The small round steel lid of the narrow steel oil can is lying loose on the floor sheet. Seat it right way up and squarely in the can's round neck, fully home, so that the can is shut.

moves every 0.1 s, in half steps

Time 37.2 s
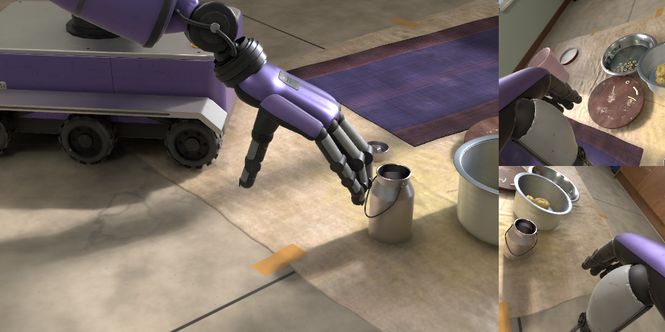C529 R520689575500600500599500487168t526482716i537682718m507683719r478684713l451681680e379560571 L592641736500600500401500513168t526518716i537318718m507317719r478316713l451319680e517600851

R500498500 L500498500
hold
Ri501500500m501500500r500482502l500496502
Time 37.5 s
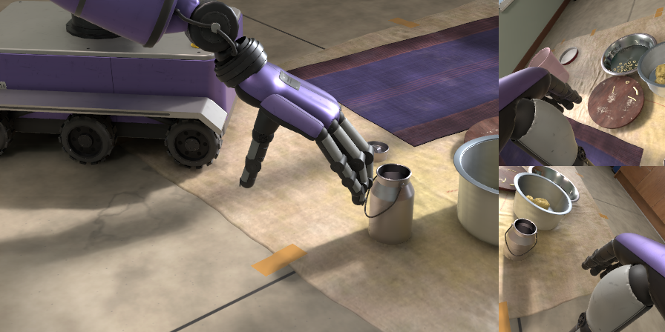C529 R520689575500600500599500487168t526482716i537682718m507683719r478683713l451681680e379560571 L592641736500600500401500513168t526518716i537318718m507317719r478316713l451319680e517600851

Ri503500500m502500500r501428488l503461511 L498498501
Ri504500500m503500500r503397448l510407492
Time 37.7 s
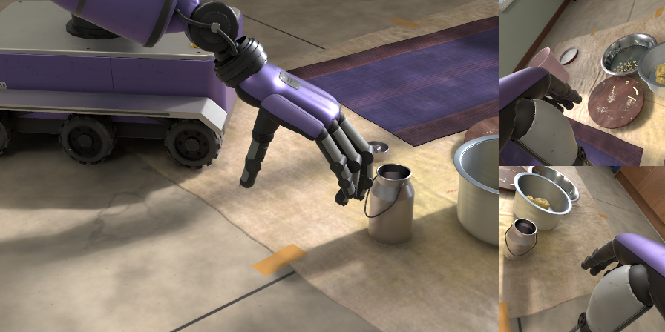C529 R520689575500600500599500487168t526482716i539682718m508683719r478632709l453654689e379560571 L592641736500600500401500513168t526518716i537318718m507317719r478316713l451319680e517600851

R498498501m503500500r504414407l513395443
Rr503462420l509434421
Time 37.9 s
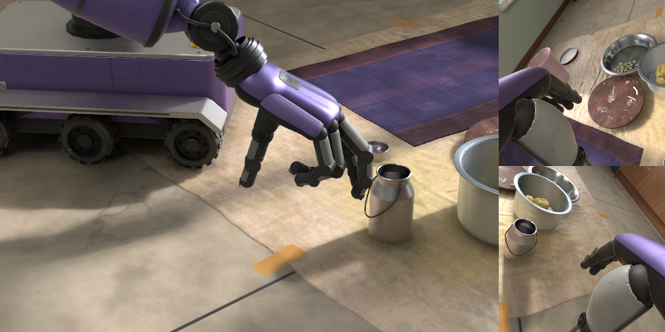C529 R520689575500600500599500487168t526481716i541682718m510683719r482570639l462570649e379560571 L592641736500600500401500513168t526518716i537318718m507317719r478316713l451319680e517600851

Rr502494459l502483439
Rl500501477
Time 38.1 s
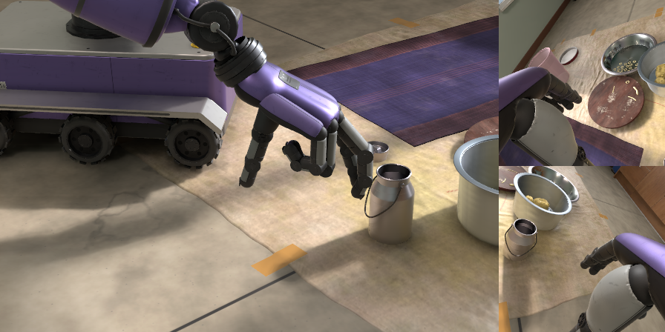C529 R520689575500600500599500487168t526481716i541682718m511683719r483570618l462567611e378560571 L592641736500600500401500513168t526518716i537318718m507317719r478316713l451319680e517600851

Rt500501500i501498501m500499500r500500497l501502491
R505498512t500509502i501488501m500491500l501501495
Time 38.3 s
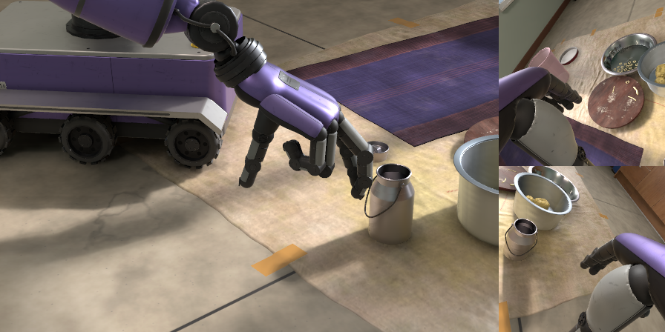C529 R520689575500600500599500487168t526481716i541681719m511682719r483570617l463568607e379560571 L592641736500600500401500513168t526518716i537318718m507317719r478316713l451319680e517600851

R512498532t500514502i500485501m500488500r500500498
R519500555t500514501i500489500m500488500
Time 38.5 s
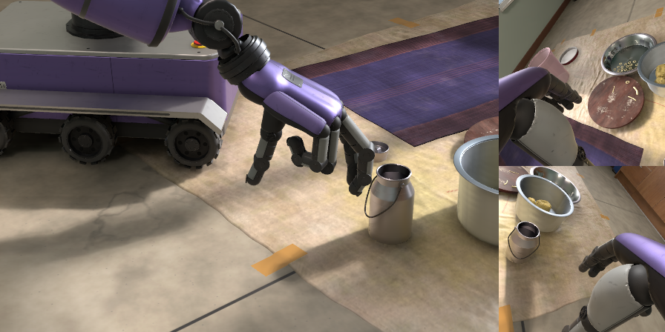C529 R522689579499600500599501487154t526491718i541668720m511673719r483570616l463568605e379562572 L592641736500600500401500513168t526518716i537318718m507317719r478316713l451319680e517600851

R526500573i500490499m500488500
R531502587i500489500m500488500
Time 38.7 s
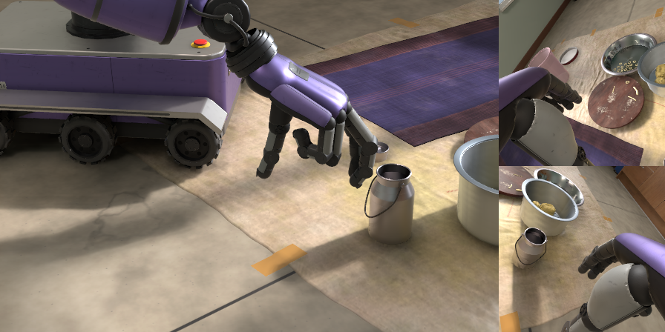C529 R525689588499600500599501487139t526499721i541662719m511666719r483570615l463568605e380569576 L592641736500600500401500513168t526518716i537318718m507317719r478316713l451319680e517600851

R535504594i500489500m500488500
R537508596t500503498i500488500m500488500
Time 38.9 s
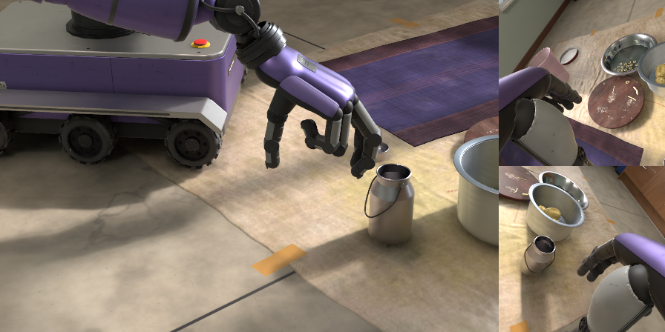C529 R529690598499600500599501487133t526498718i541655720m511658719r483570615l463568605e381577581 L592641736500600500401500513168t526518716i537318718m507317719r478316713l451319680e517600851

R537510596t500510500i500489500m500488500
R535512596t500512500i500488500m500488500
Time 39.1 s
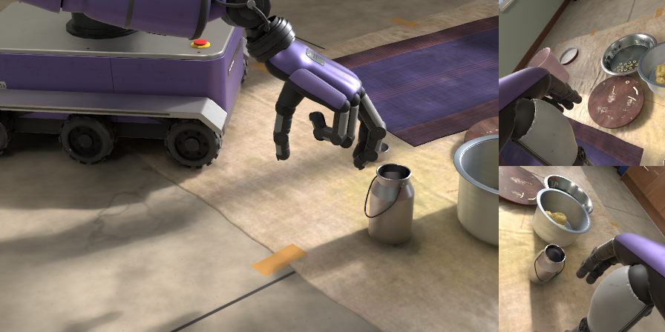C529 R533692609499600499599501486118t526505718i541647719m511650719r483570615l463568605e384586587 L592641736500600500401500513168t526518716i537318718m507317719r478316713l451319680e517600851

R535514596t500511500i500488500m500488500
R535514596t500511500i500488500m500488500
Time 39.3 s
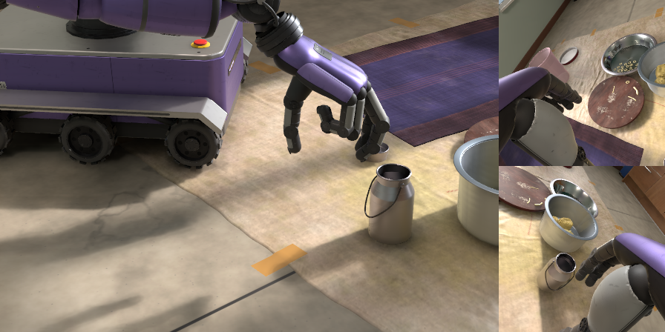C529 R537694619499600499599501487104t526511718i541639719m511642719r483570615l463568605e388594593 L592641736500600500401500513168t526518716i537318718m507317719r478316713l451319680e517600851

R535516596t500511500i500495500m500488500
R535518594t500511500i500495500m500495500
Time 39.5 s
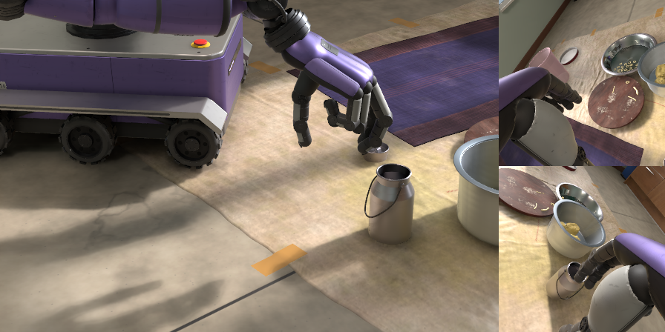C529 R542696630499600499599501487091t526518718i541635720m511635719r483570615l463568605e391601600 L592641736500600500401500513168t526518716i537318718m507317719r478316713l451319680e517600851

R533520593t500511500m500496500
R533520593t500511500
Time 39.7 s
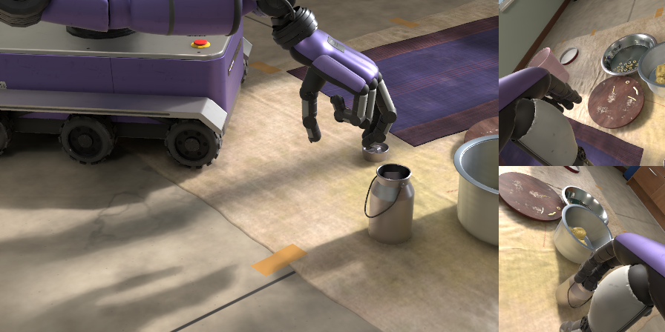C529 R546698640499600500599501487082t526525718i541633720m511634719r483570615l463568605e396607608 L592641736500600500401500513168t526518716i537318718m507317719r478316713l451319680e517600851

R533520593t500503500i500497500m500496500r500500499l500500499
R533522593t501513498i499492499m500492498r500501496l501501496e539544566
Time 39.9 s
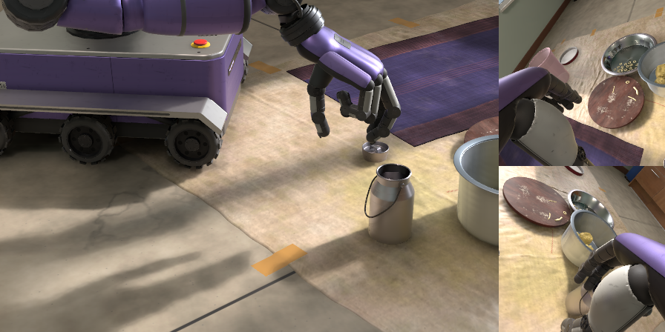C529 R549701650499600500599501487077t526529718i541631719m511631719r483570615l462568604e400613615 L592641736500600500401500513168t526518716i537318718m507317719r478316713l451319680e517600851

R533524593t500502500i500499500m500499500r499500500l501500499e541540566
R534526592i500503500m501503500r500500502l501500501e540538570
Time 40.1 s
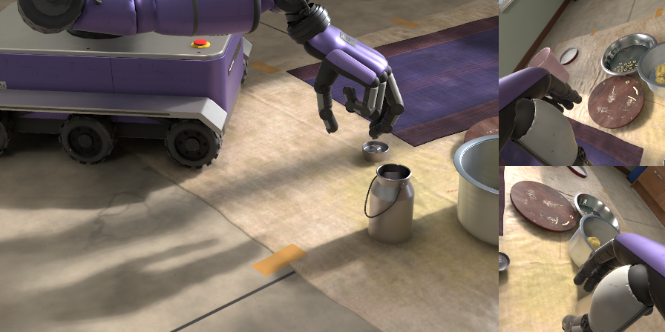C529 R554704661499600500599501487069t527534717i541629719m511629719r483570614l463568603e405618623 L592641736500600500401500513168t526518716i537318718m507317719r478316713l451319680e517600851

R534526592e539534574
R534528592e537530574
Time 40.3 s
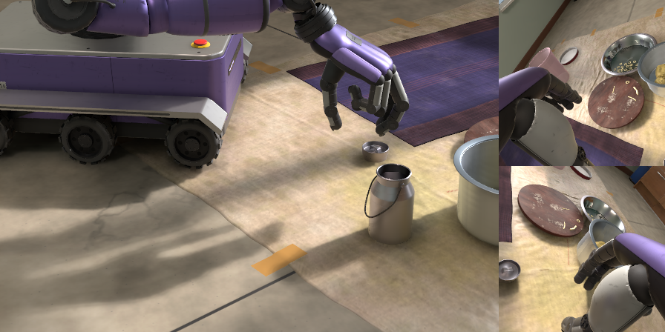C529 R558707671498600500599502487075t526531718i541632719m511632719r483570616l463568604e409621631 L592641736500600500401500513168t526518716i537318718m507317719r478316713l451319680e517600851

R534530592e539526574
R532534591e537524574
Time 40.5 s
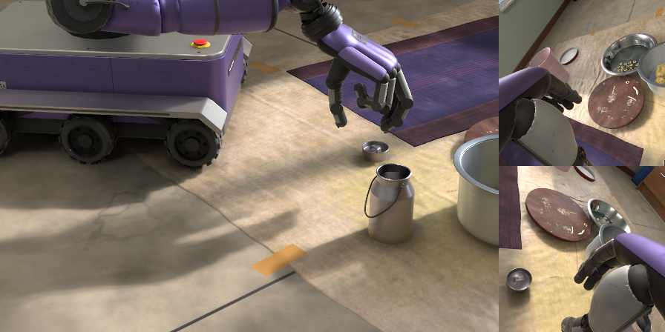C529 R562711681498600500599502487075t526531718i541633719m511633719r483570616l463568605e414624639 L592641736500600500401500513168t526518716i537318718m507317719r478316713l451319680e517600851

R533534589e537520574
R531536589e535518573
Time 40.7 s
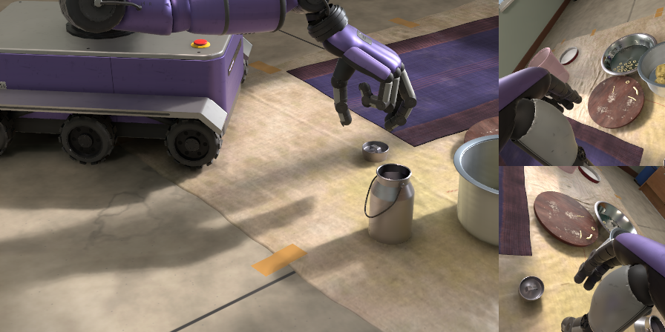C529 R565715691498600500599502487075t526531718i541633719m511633719r483570616l463568605e419627647 L592641736500600500401500513168t526518716i537318718m507317719r478316713l451319680e517600851

R531538587e539512564
R527540579e550502532
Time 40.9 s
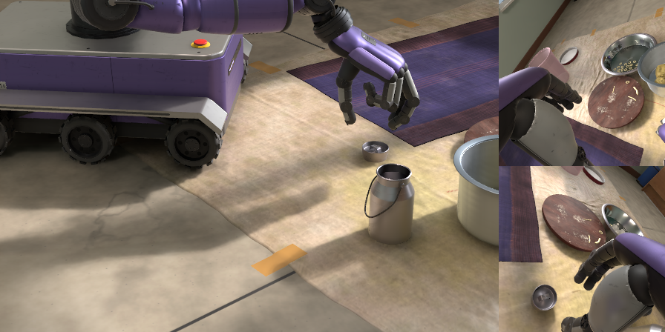C529 R569719700498600499599502487075t526531718i541633719m511633719r483570616l463568605e424628655 L592641736500600500401500513168t526518716i537318718m507317719r478316713l451319680e517600851

R523538564e556492500
R516536543e543492493
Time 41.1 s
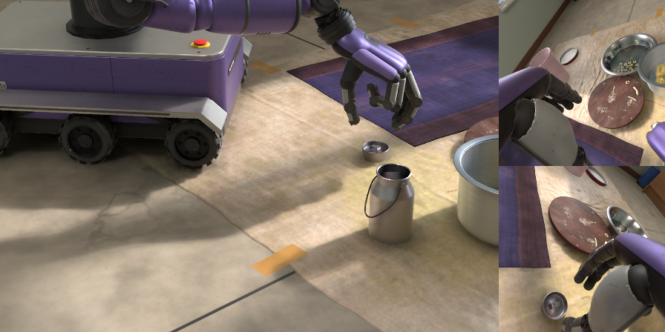C529 R572723707499600498599501487075t526531718i541633719m511633719r483570616l463568605e431627656 L592641736500600500401500513168t526518716i537318718m507317719r478316713l451319680e517600851

R508532525e522496504
R501522511e507498504
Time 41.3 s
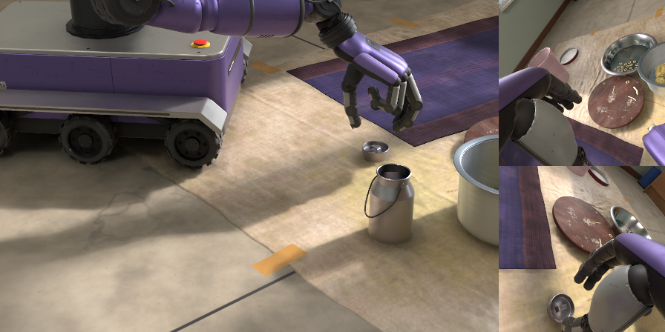C529 R573727710499600499599501487075t526531718i541633719m511633719r483570616l463568605e434627657 L592641736500600500401500513168t526518716i537318718m507317719r478316713l451319680e517600851

hold
hold
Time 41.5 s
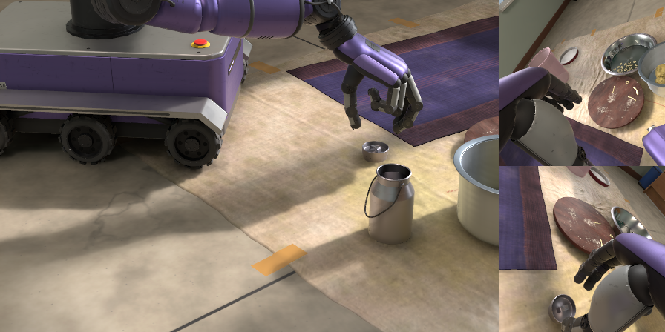C529 R573727710499600499599500487075t526531718i541633719m511633719r483570616l463568605e434627657 L592641736500600500401500513168t526518716i537318718m507317719r478316713l451319680e517600851

hold
hold
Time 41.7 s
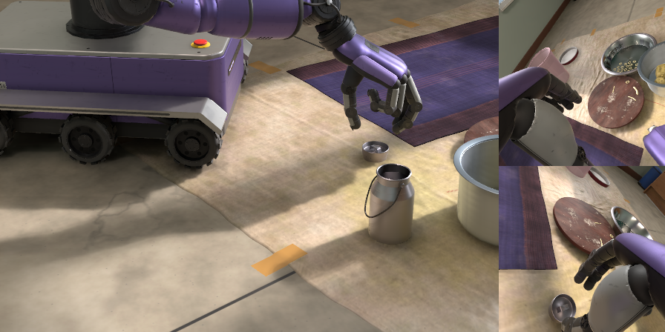C529 R573727710500600500599500487075t526531718i541633719m511633719r483570616l463568605e434627657 L592641736500600500401500513168t526518716i537318718m507317719r478316713l451319680e517600851

hold
hold
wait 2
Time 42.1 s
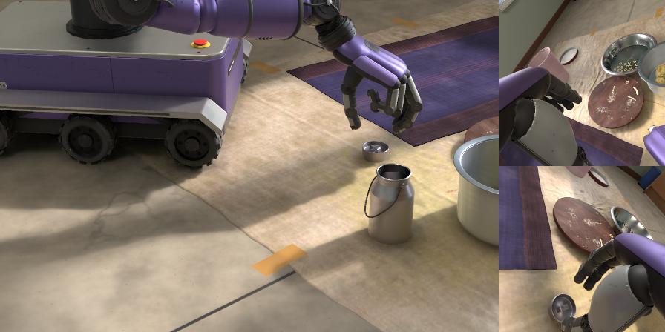C529 R573727710500600500599500487075t526531718i541633719m511633719r483570616l463568605e433627657 L592641736500600500401500513168t526518716i537318718m507317719r478316713l451319680e517600851

R500512500
R500528500
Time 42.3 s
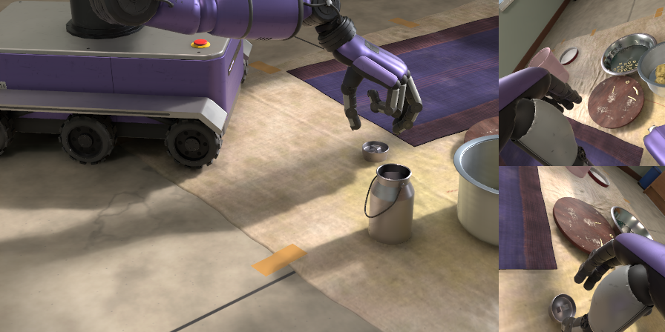C529 R573728710500600500599500487075t526531718i541633719m511633719r483570616l463568605e434627657 L592641736500600500401500513168t526518716i537318718m507317719r478316713l451319680e517600851

R498542501
R499548502
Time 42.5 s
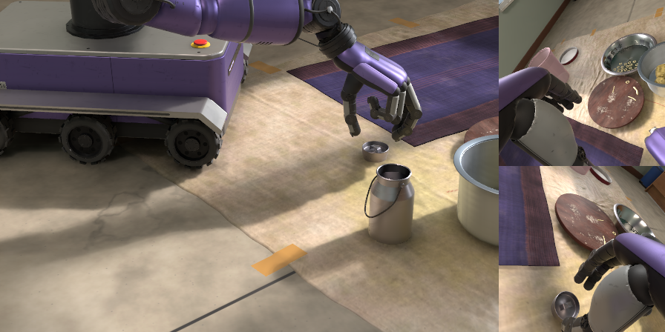C529 R573733709499600500599501487075t526531718i541633719m511633719r483570616l463568605e434627658 L592641736500600500401500513168t526518716i537318718m507317719r478316713l451319680e517600851

R499546502
R498538501
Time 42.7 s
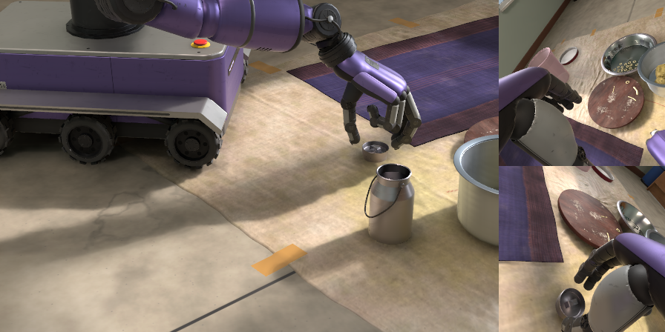C529 R573739710499600500599501487075t526531718i541633719m511633719r483570616l463568605e436627660 L592641736500600500401500513168t526518716i537318718m507317719r478316713l451319680e517600851

R498526499
R498516499
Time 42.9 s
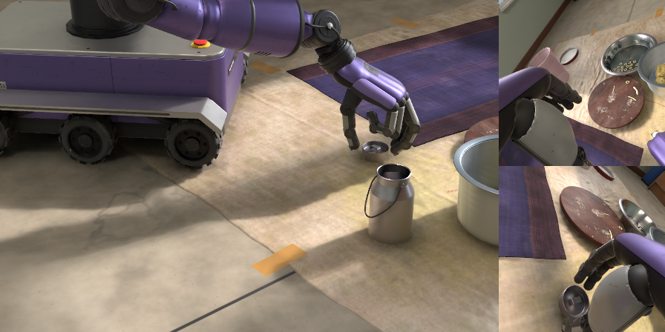C529 R573742710499600500599501487075t526531718i541633719m511633719r483570616l463568605e436627662 L592641736500600500401500513168t526518716i537318718m507317719r478316713l451319680e517600851

R498506501
R499500502
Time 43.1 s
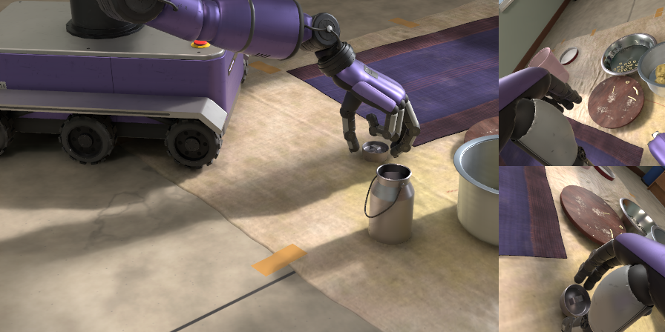C529 R572743710499600500599501487075t526531718i541633719m511633719r483570616l463568605e436627662 L592641736500600500401500513168t526518716i537318718m507317719r478316713l451319680e517600851

hold
hold
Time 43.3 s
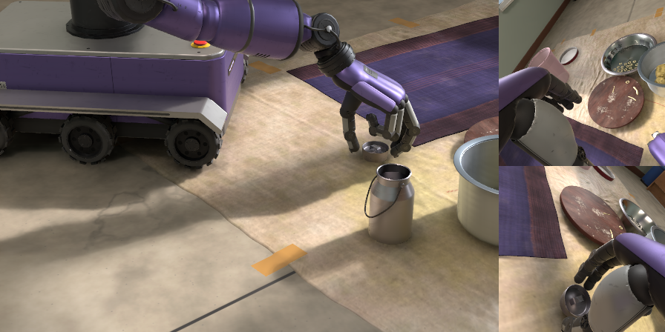C529 R573743710500600500599500487075t526531718i541633719m511633719r483570616l463568605e436627662 L592641736500600500401500513168t526518716i537318718m507317719r478316713l451319680e517600851

hold
hold
R499498502
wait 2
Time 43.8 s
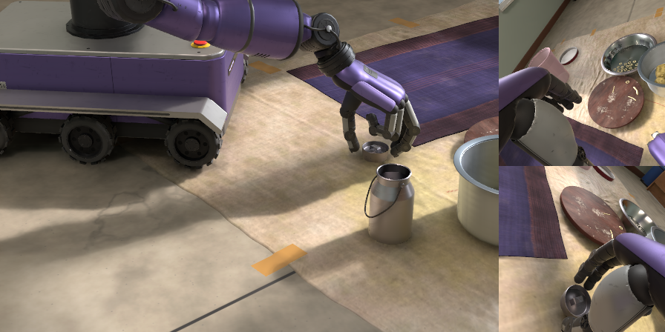C529 R573743710500600500599500487075t526531718i541633719m511633719r483570616l463568605e436627662 L592641736500600500401500513168t526518716i537318718m507317719r478316713l451319680e517600851

hold
Rt500506500i500495500m500496500
hold
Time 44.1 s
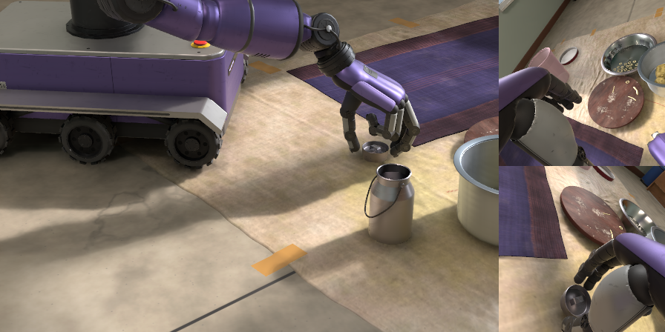C529 R573743710500600500599500487070t526534718i541630719m511631719r483570616l463568605e436627662 L592641736500600500401500513168t526518716i537318718m507317719r478316713l451319680e517600851

Ri500495500m500496500
Rt500504500i500495500m500496500
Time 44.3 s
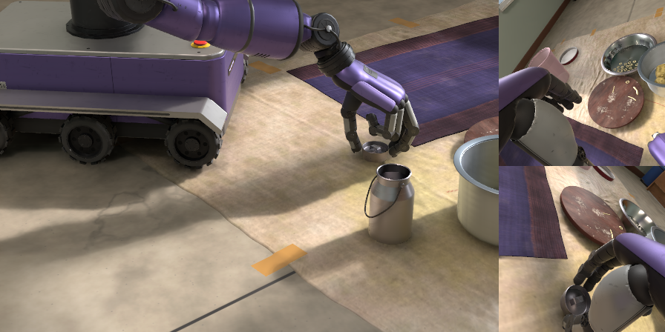C529 R572743710500600500599500487065t527537718i541627719m511628719r483570616l463568605e436627662 L592641736500600500401500513168t526518716i537318718m507317719r478316713l451319680e517600851

Rt500504500i500495500m500496500
Rt500504500i500495500m500496500
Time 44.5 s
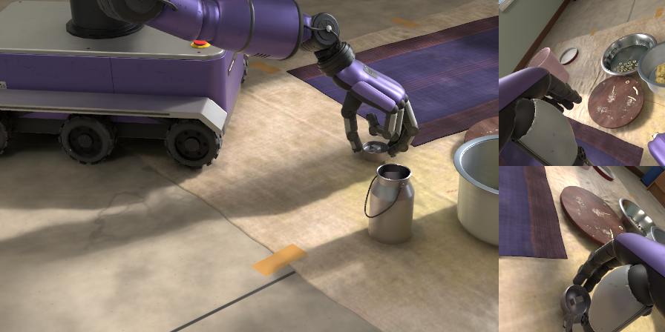C529 R573743710500600500599500487059t527539718i541624719m511625719r483570616l463568605e436627662 L592641736500600500401500513168t526518716i537318718m507317719r478316713l451319680e517600851

Rt500504500i500495500m500496500
Rt500501500i501500500m499500500
Rt501514497i500495498m499495498r500500497l500500498
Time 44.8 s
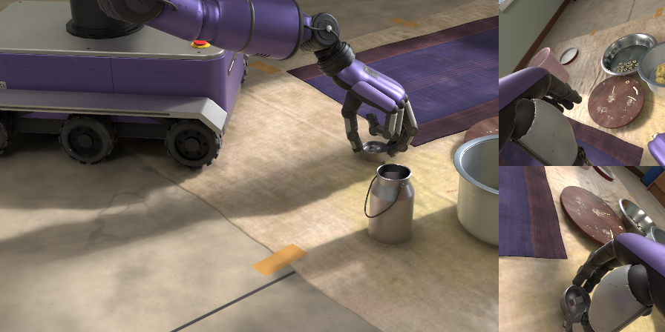C529 R573743710500600500599500487058t527539718i541623720m511624719r483570616l463568605e436627662 L592641736500600500401500513168t526518716i537318718m507317719r478316713l451319680e517600851

R500498500t502528493i499488497m499489496r500500495l501500495
Rt503537490i498482496m500483495r500500495
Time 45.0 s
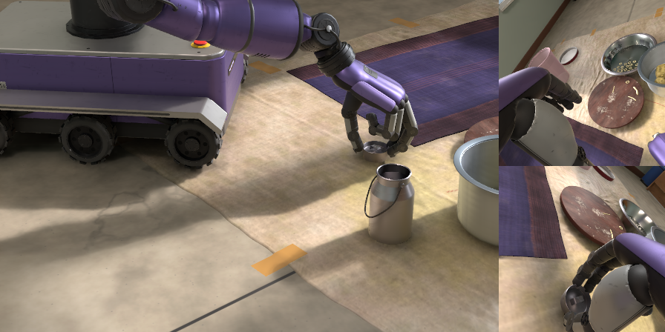C529 R573743710500600500599500487055t527542717i542622719m511624719r483570613l463568602e436627662 L592641736500600500401500513168t526518716i537318718m507317719r478316713l451319680e517600851

Rr500500495l501501496
R500490500i497481496m500482495r500500495l501501496
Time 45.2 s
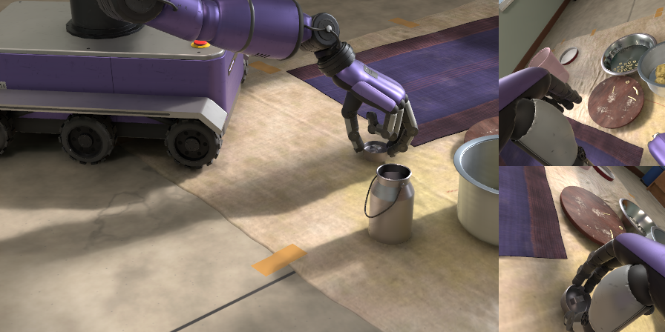C529 R573743710500600500599500487054t527543717i542622719m511624719r483570610l463569600e436627662 L592641736500600500401500513168t526518716i537318718m507317719r478316713l451319680e517600851

R499476496i497482496r499501495l501501496e504498486
R500458485r499501495l501501496e501496473
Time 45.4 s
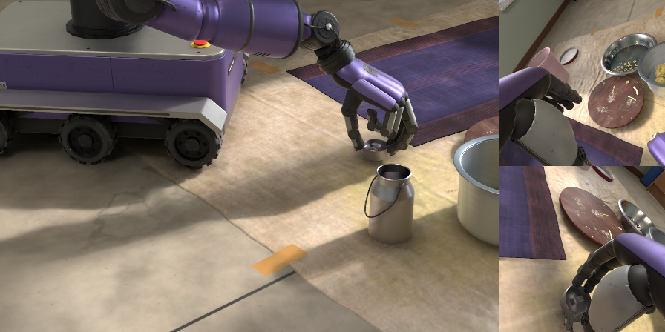C529 R573741710500600500599500487054t527542717i542621719m511624719r483570607l463570597e435627661 L592641736500600500401500513168t526518716i537318718m507317719r478316713l451319680e517600851

R500442469501500504500r499501495l500501496
R501432451
